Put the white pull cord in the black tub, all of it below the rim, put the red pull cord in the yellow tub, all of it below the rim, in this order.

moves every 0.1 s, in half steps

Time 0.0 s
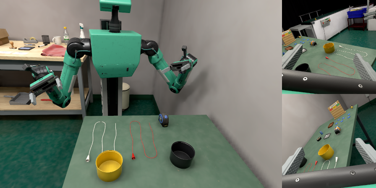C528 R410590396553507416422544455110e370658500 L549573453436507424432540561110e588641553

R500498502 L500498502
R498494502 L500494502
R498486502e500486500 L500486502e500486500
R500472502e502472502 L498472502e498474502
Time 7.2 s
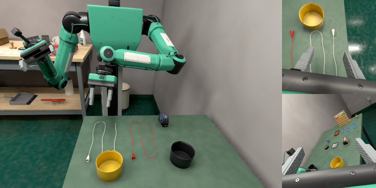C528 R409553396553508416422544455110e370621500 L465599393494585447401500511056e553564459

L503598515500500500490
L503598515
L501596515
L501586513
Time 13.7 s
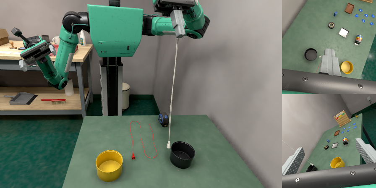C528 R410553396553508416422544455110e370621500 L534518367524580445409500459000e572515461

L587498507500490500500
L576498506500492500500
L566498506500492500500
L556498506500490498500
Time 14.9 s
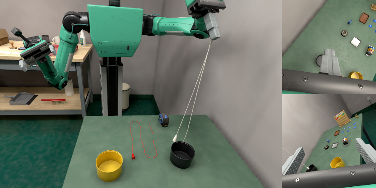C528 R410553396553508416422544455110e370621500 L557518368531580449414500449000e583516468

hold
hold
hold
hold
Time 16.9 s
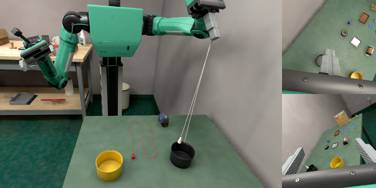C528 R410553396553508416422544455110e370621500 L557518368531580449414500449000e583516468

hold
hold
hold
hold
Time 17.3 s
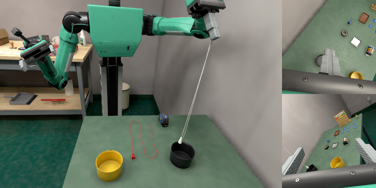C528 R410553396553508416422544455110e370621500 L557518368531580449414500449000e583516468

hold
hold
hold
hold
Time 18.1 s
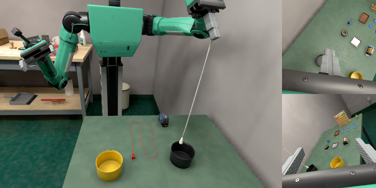C528 R410553396553508416422544455110e370621500 L557518368531580449414500449000e583516468

hold
hold
hold
hold
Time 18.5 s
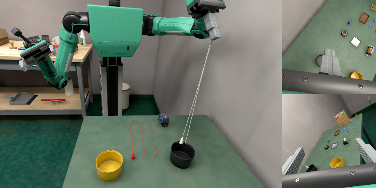C528 R410553396553508416422544455110e370621500 L557518368531580449414500449000e583516468

hold
hold
hold
hold
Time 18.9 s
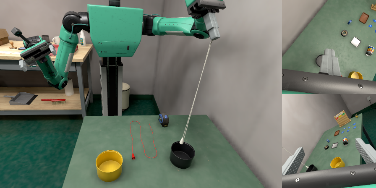C528 R410553396553508416422544455110e370621500 L557518368531580449414500449000e583516468

hold
hold
hold
hold
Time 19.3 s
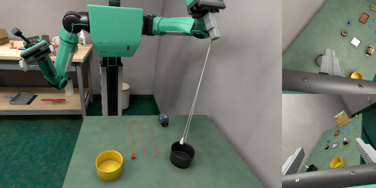C528 R410553396553508416422544455110e370621500 L557518368531580449414500449000e583516468

hold
hold
hold
hold
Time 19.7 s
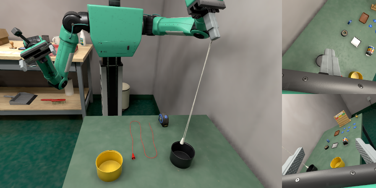C528 R410553396553508416422544455110e370621500 L557518368531580449414500449000e583516468

hold
hold
hold
hold
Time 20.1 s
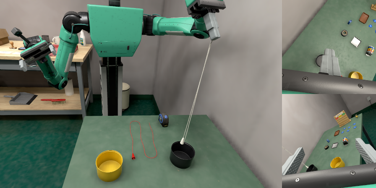C528 R410553396553508416422544455110e370621500 L557518368531580449414500449000e583516468

hold
hold
hold
hold
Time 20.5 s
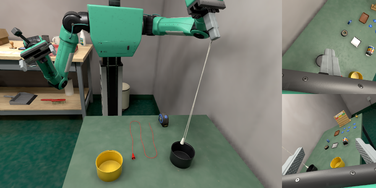C528 R410553396553508416422544455110e370621500 L557518368531580449414500449000e583516468

hold
hold
hold
L501510504
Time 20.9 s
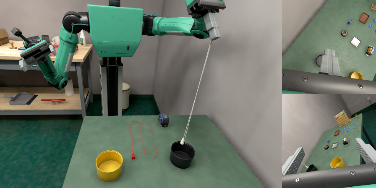C528 R410553396553508416422544455110e370621500 L557518368531580449414500449000e583516468

L501524504
L502544502
L502562500
L502584500
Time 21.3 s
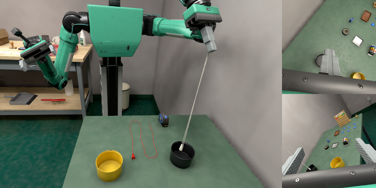C528 R410553396553508416422544455110e370621500 L558529368531580449414500449000e584521469

L502598502502500500500
L502606502
L500608502502500502500
L500610502502500502500
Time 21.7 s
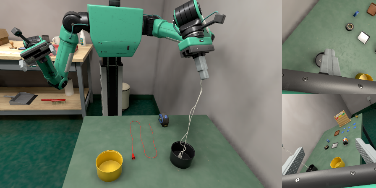C528 R410553396553508416422544455110e370621500 L558552368530581450414500449000e587533471

L502610502
L502608500502500500500
L502608502
L500606502
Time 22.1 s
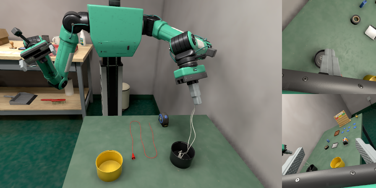C528 R410553396553508416422544455110e370621500 L558575368530582451414500449000e588545473

L502608502502500502500
L502608500
L502608500
L500608500500500500500
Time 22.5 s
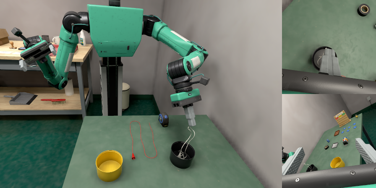C528 R410553396553508416422544455110e370621500 L558599367529583452414500449000e587556476

L502608500502500500500
L502606500
L502602500
L502588500
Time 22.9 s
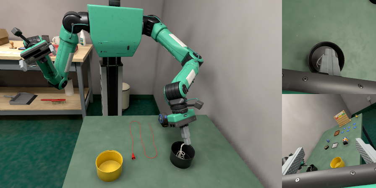C528 R410553396553508416422544455110e370621500 L558622367528583453414500449000e583566477

L502572500502500502500
L500550502
L499532504
L502514502
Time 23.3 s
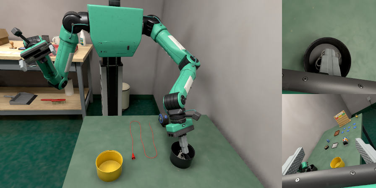C528 R410553396553508416422544455110e370621500 L558632367528584453414500449000e579570477

hold
hold
hold
L500498502500500500522
hold
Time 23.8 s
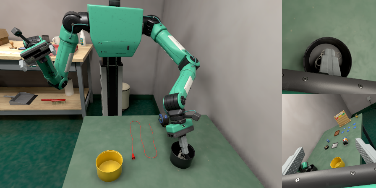C528 R410553396553508416422544455110e370621500 L558632367528584453414500449004e579571477

hold
hold
L502496502
L501488504
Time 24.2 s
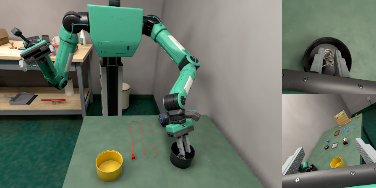C528 R410553396553508416422544455110e370621500 L558632367528584453414500449022e579571477

L499478504500500500506
L499458506
L496438507500500500513
L496426507
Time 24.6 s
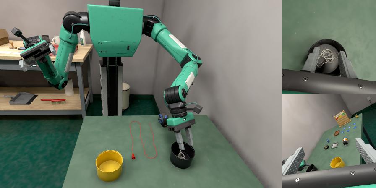C528 R410553396553508416422544455110e370621500 L558622368528584453414500449041e582568477

L496426507500500500505
L499440506
L499458506
L499478504
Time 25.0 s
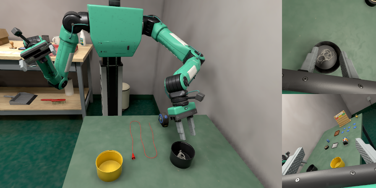C528 R410553396553508416422544455110e370621500 L557611368528584453414500449046e584563477

L500490502
hold
hold
L489500512500502500500
L475500521500504500500
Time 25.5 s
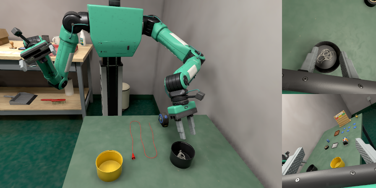C528 R410553396553508416422544455110e370621500 L557611369528584453414500449046e585563477

L455504535500508500500
L440506548500512500500
L426510559500514500500
L416512566500516500500
